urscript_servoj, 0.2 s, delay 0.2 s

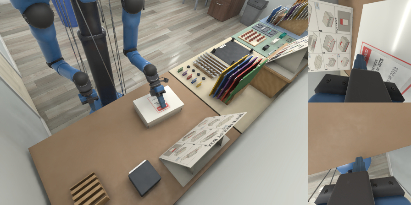R joints -22 -27 138 -3 -99 15, 289 -145 55, 20 2 -98, 10 -99 0, 0. L joints 1 -19 130 -5 -63 -84, 474 239 110, 74 9 -67, -66 -8 -75, 0. Torso joints 651. Base. Camera 927 -108 914, -50 31 -81, 44 90 7
servoj([-0.3840, -0.4765, 2.4070, -0.0593, -1.7322, 0.2637]) # right
rq_move(255) # right
servoj([0.0207, -0.3240, 2.2620, -0.0793, -1.1010, -1.4710]) # left
rq_move(255) # left
set_torso([0.651])
set_base([0.000, 0.000, 0.0000])

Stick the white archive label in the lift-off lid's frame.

servoj([-0.3842, -0.4762, 2.4058, -0.0594, -1.7311, 0.2638]) # right
rq_move(146) # right
servoj([0.0172, -0.3496, 2.4253, -0.0826, -1.1202, -1.4704]) # left
rq_move(156) # left
